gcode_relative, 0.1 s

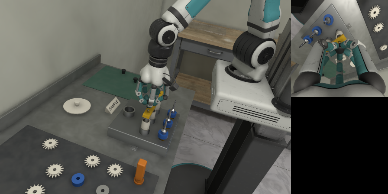R 375 234 201, 0 0 -100, 100 -8 0, 18, tips 0 -16 145, 17 -5 145, 11 15 146, -9 14 145, -15 -4 145. Base. Camera 274 879 638, 15 -82 -54, -95 -27 15

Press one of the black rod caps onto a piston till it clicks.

G91 G1 X0.1 Y0.5 Z-2.3 A0.0 B0.0 C0.0 S34.5
